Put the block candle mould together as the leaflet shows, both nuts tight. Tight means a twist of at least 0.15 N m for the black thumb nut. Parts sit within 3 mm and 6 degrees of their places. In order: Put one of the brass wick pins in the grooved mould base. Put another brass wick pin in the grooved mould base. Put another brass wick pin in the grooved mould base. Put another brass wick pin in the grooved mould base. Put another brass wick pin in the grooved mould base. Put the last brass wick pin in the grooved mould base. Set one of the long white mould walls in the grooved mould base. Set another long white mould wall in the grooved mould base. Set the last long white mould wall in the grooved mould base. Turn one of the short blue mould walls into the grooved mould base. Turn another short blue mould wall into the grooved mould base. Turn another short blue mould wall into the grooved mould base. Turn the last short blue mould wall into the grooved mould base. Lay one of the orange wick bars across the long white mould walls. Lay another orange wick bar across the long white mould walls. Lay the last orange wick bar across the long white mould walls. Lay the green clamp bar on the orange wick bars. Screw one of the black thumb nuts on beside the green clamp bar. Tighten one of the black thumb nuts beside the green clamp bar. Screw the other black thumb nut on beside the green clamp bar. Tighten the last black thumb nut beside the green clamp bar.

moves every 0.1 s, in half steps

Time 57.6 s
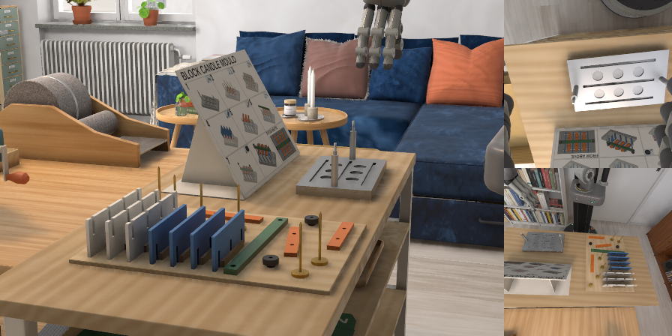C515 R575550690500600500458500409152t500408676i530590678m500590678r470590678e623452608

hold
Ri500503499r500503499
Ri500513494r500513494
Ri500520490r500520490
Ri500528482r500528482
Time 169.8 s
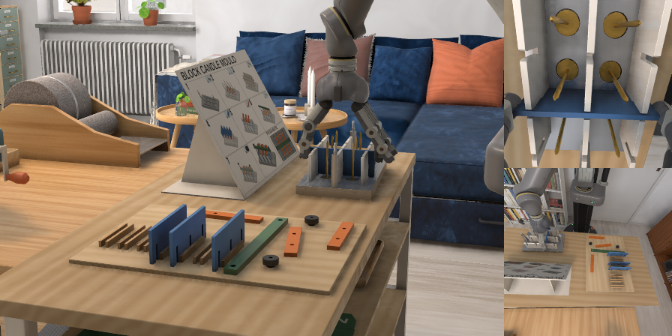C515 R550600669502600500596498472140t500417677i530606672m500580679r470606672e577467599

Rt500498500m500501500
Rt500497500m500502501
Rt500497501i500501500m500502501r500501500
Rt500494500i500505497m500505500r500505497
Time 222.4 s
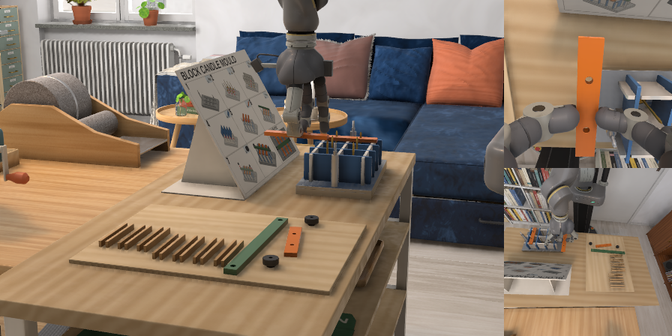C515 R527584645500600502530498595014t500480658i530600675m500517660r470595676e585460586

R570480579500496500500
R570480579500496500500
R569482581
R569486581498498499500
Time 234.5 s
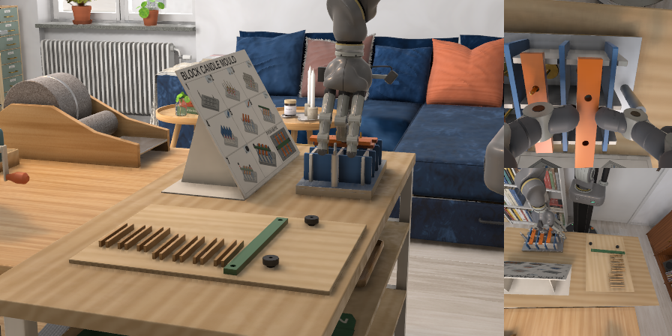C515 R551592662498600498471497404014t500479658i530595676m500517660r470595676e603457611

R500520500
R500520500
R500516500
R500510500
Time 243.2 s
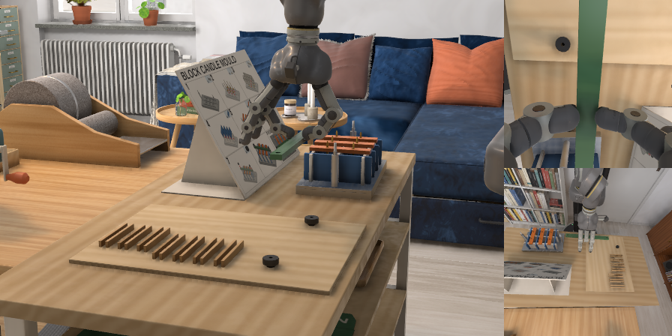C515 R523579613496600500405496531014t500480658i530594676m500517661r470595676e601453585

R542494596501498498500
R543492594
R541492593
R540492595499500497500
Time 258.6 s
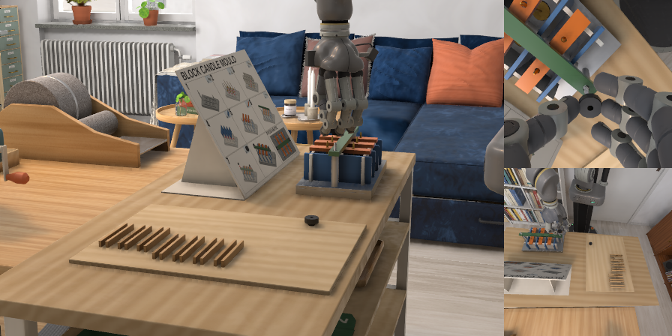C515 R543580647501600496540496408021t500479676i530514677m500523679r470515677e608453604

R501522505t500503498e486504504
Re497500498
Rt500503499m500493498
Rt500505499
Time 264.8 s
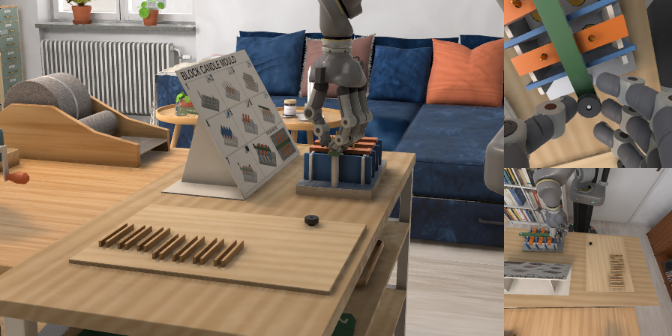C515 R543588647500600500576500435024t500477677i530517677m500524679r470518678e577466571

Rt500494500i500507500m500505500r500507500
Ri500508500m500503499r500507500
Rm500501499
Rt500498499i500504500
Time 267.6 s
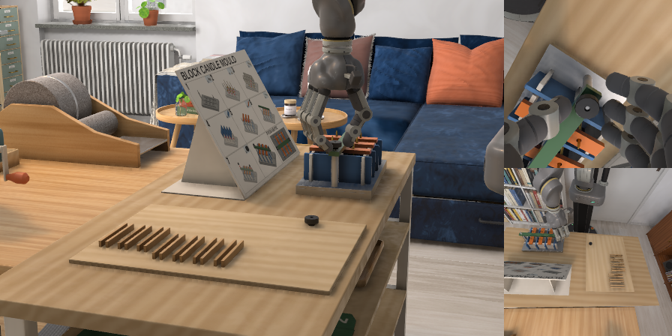C515 R544588647500600500406500465034t500470676i530527678m500527678r470527678e601454599

R500500500500398500500e505500507
R500500500500398500500
R500500500500400500500
R502500501500400500500
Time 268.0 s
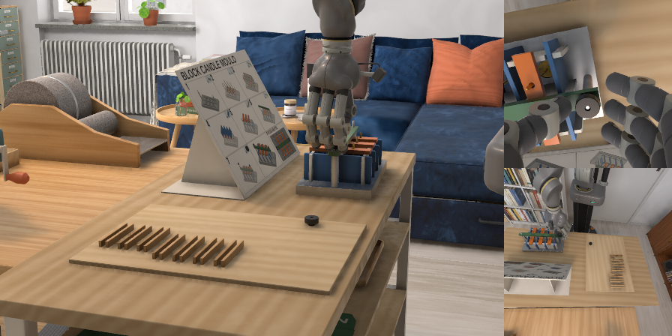C515 R544588647500600500458500409034t500470676i530527678m500527678r470527678e603454601

R500500500500398500500
R500500500500398500500
R500500500500398500500
R500500500500412500500
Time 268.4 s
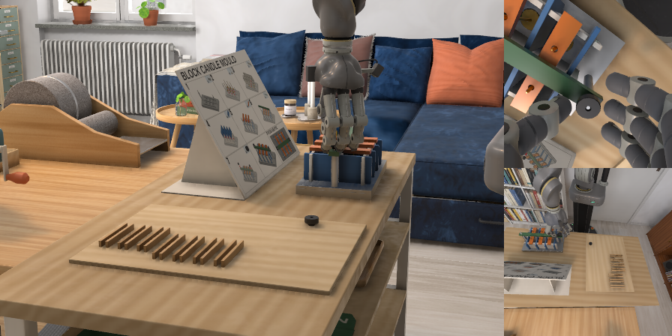C515 R544588647500600500534500406034t500470676i530527678m500527678r470527678e605454604

R500500500500452500500
R500500500500486500500
hold
hold
Rt500505500i500494500m500495500r500496500
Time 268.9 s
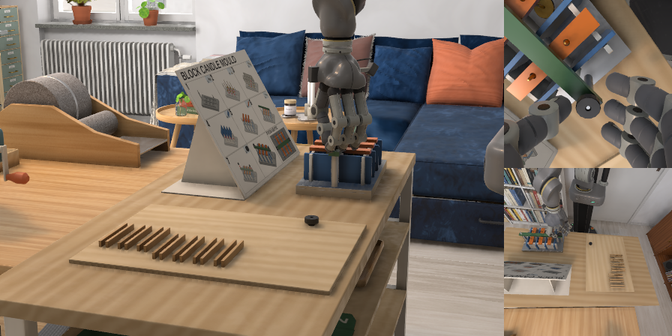C515 R544588647500600500546500411034t500470676i530527678m500527678r470527678e605454605

hold
Ri500494500m500495500r500496500
Rt500505500i500495500m500495500r500496500
Rt500504500m500499500r500496500
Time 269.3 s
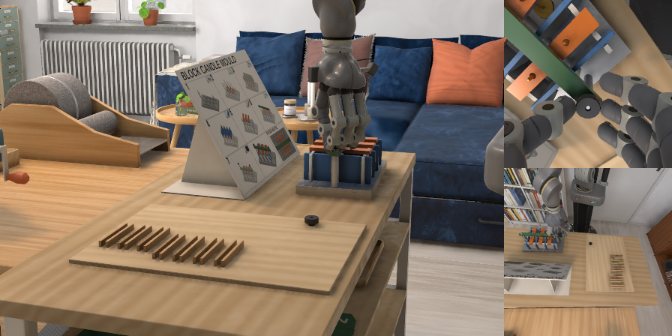C515 R544588647500600500546500411025t500475676i530520678m500523678r470523678e605454605

Rt500499500r500496500
Rt500507497i500496498m500495498r500498499
Rt500517494i500492497m500489497r500494498
R500500500500512500500t500525490i500488495m500485495r500490496
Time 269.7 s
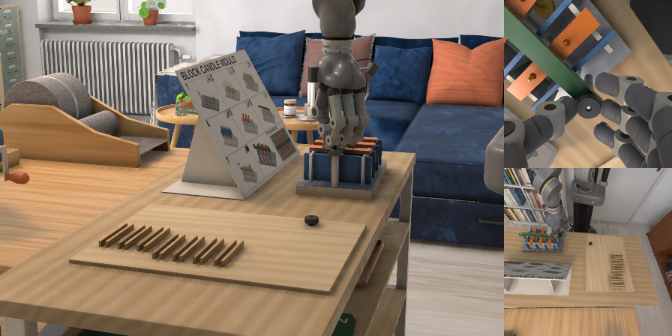C515 R544588647500600500546500411022t500477675i530515677m500523678r470518677e605454605

R500500500500552500500t500522491
R502500497500588500500t500520492i500494498m500483495r500494498
R503500495500602500500t500516493i500499500m500484495r500499500
R503500495498606499500t500513495i500502501m500485495r500502501
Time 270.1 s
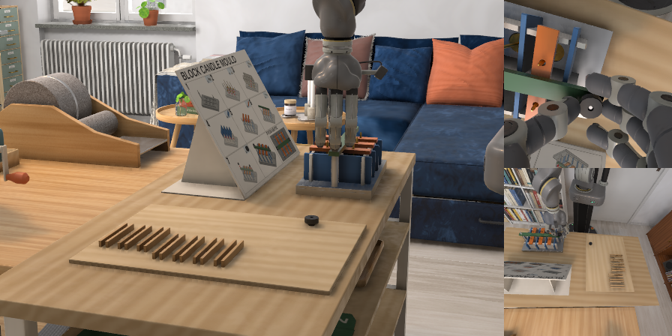C515 R544588648500600500482500402021t500480675i530506674m500524679r470510674e604454603

R501498494498606499500t500511496i500503502m500487496r500503502
R499500495500604500500t500509497i500504502m500488497r500504502
R499500495500604500500
R499500495500604500500t500508497i500503501m500489497r500503501e486502480
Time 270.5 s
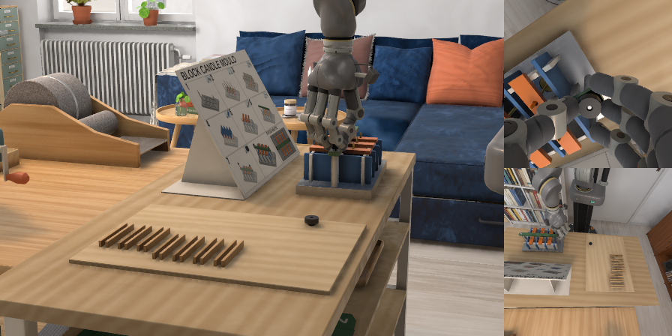C515 R544588648500600500417500444021t500478676i530510676m500523679r470514676e602454601

R498500496500604500500t500508497m500490497
R498500496500604500500
R497500498500604500500
R497500498500604500500t500509497
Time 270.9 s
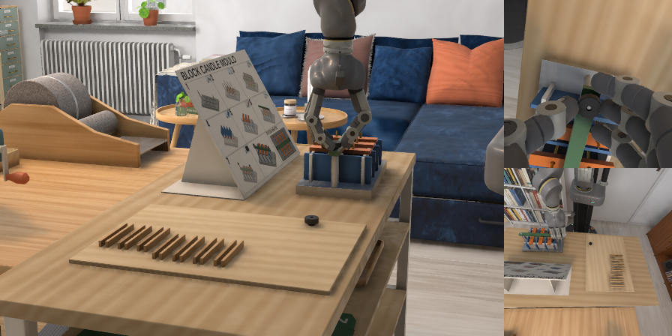C515 R544588648500600500402500520022t500478676i530511676m500523679r470515676e600455597

R497500498500604500500
R497500498500606500500
R497500501500604500500
R497500501500604500500
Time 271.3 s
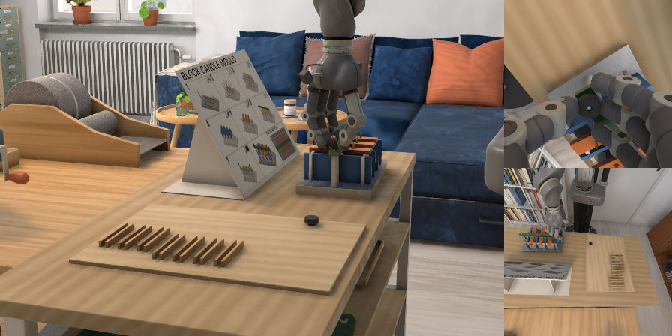C515 R544588647500600500445500584022t500478676i530512676m500523679r470515677e597455594

R497500501500606500500
R497500501500608500500
R497500501502608501500e480506475
R497500501502608501500
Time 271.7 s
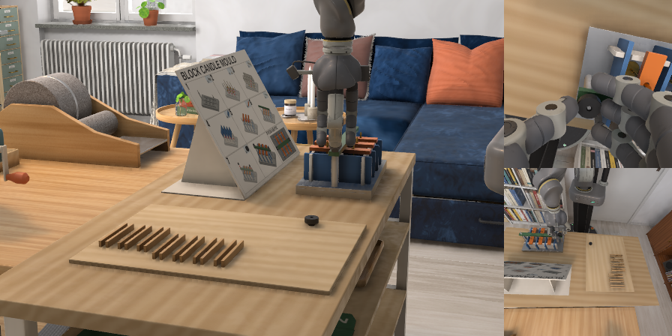C515 R544588647500600500514500599022t500478676i530512676m500523679r470515677e594456590

R499500502500610500500
R498500503500610500500
R498500503500608500500
R501500503500610500500
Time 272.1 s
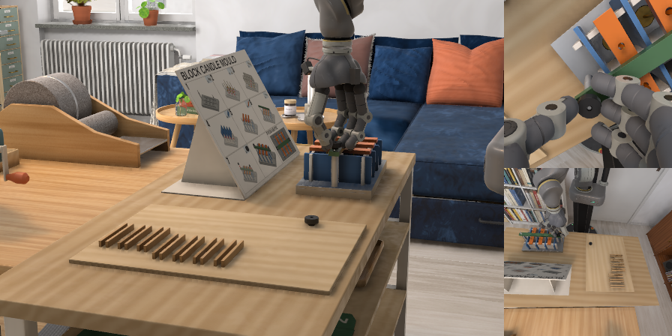C515 R544588647500600500588500547022t500478676i530512676m500523679r470515677e589458584

R501500503500610500500
R501500503500608500500
R502500501500608500500
R502500501501608498500
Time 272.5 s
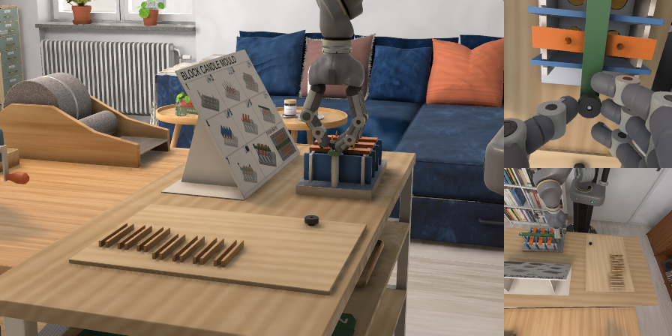C515 R543588647500600500594500466022t500478676i530512676m500523679r470515677e583462577

R502500501501588498500
R502500501500544500500t500509497i500499500m500490497
hold
hold
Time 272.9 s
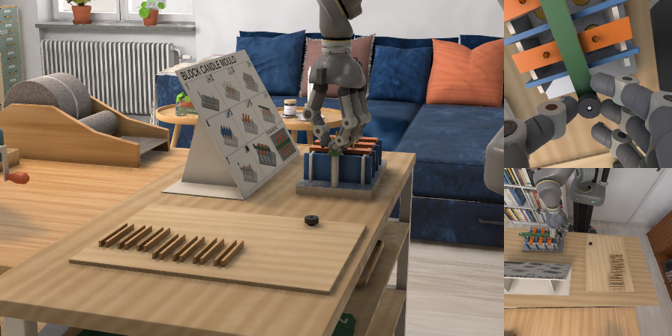C515 R543588648500600500579500439022t500478676i530511676m500523679r470515677e578465573

hold
Rt500505498m500494498
Rt500501500m500499500
Rt500499500i500502500m500501500r500502500
Rt500497500i500503500m500503500r500503500
Rt500496500i500505500m500504500r500505500
Rt500494500i500511501m500506500r500508501
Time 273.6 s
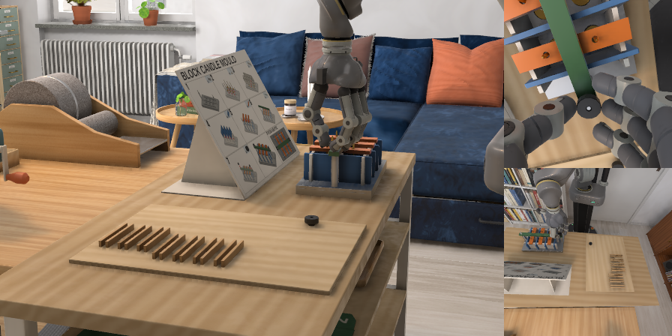C515 R544588647500600500580500440027t500475676i530513676m500526679r470518677e578465573

Ri500512502m500502500r500508501
Rt500497500i500510501m500500499
Rt500499500i500506501r500504501
hold
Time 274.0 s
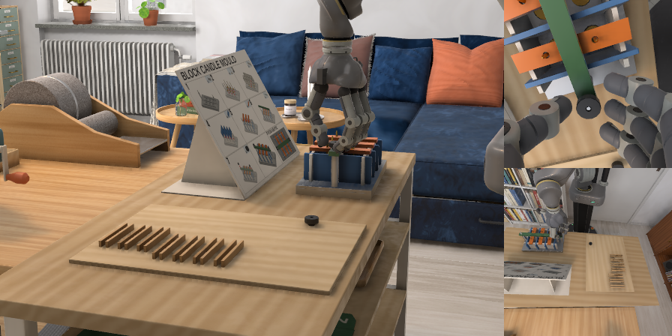C515 R544588647500600500580500440034t500471676i530524677m500528678r470525677e578465573

R500500500500480500500
R500500500500436500500i500501500
R500498500500402500500
R500498500500394500500
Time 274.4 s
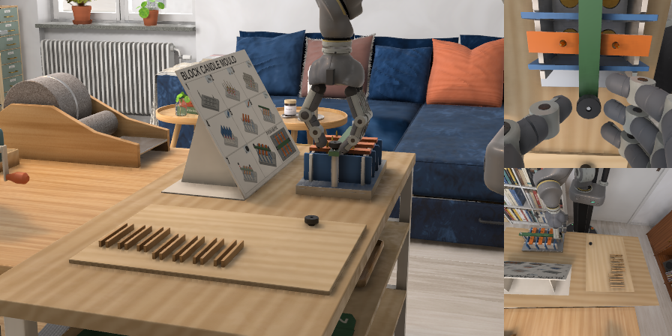C515 R544588647500600500598500479033t500471676i530526678m500527678r470527678e583462577

R500500500500394500500
R500500500500392500500
R502500501500392500500
R500500500500392500500
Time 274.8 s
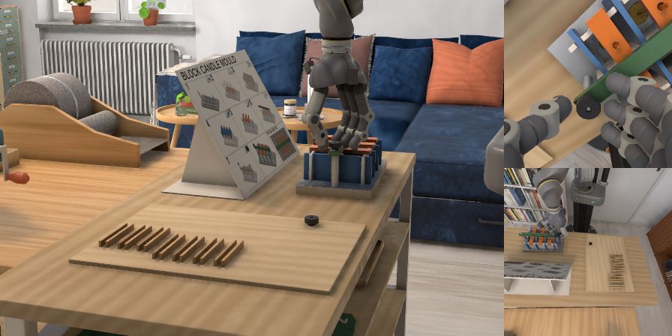C515 R544588648500600500581500558033t500471676i530527678m500527678r470527678e589458585

R500500500500392500500
R500498500500394500500
R500498500499394502500
R501500498498392499500
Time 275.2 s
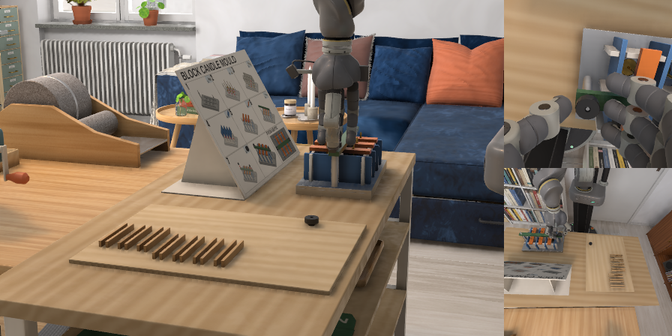C515 R544588647500600500512500599033t500471676i530527678m500527678r470527678e594456591

R500500500498392499500
R500500500500396500500
R502500501500398500500
R500500500500398500500
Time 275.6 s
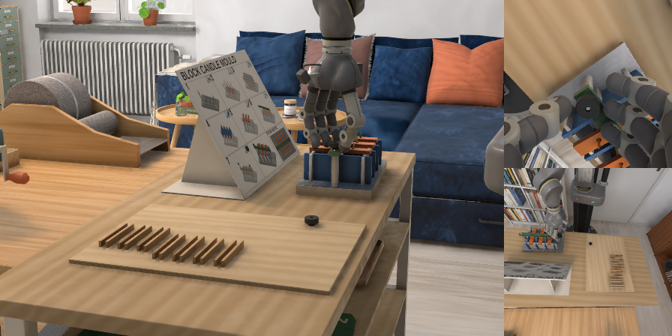C515 R544588647500600500443500582033t500471676i530527678m500527678r470527678e598455595

R500500500500398500500
R500500500500398500500
R500500500500398500500
R500500500500398500500
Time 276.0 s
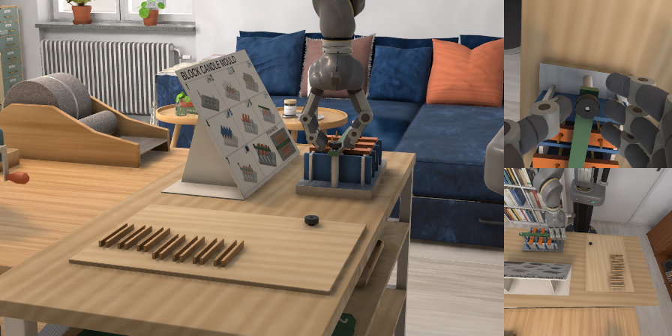C515 R544588647500600501400500507033t500471676i530527678m500527678r470527678e600455598

R500500500498398499500
R500500500498398499500e505500507
R500500500500398500500
R500500500500398500500
